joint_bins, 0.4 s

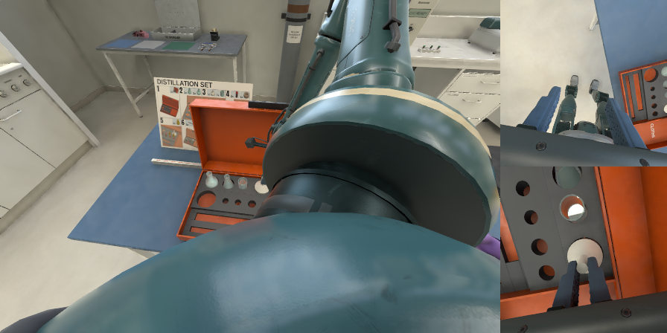R joints -27 127 -37 137 23 -14 69, 234 -380 86, 18 10 -98, 47 -88 0, 13. L joints 126 34 -89 109 -60 99 -103, 360 104 434, 9 1 -100, 0 -100 -1, 60. Torso joints 499. Base. Head -55 50. Camera 74 -63 572, 37 -53 -77, -82 -57 0

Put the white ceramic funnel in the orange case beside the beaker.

125 124 130 126 127 126 127 22 128 128 128 128 128 128 128 140 128 128 128 128 128 128
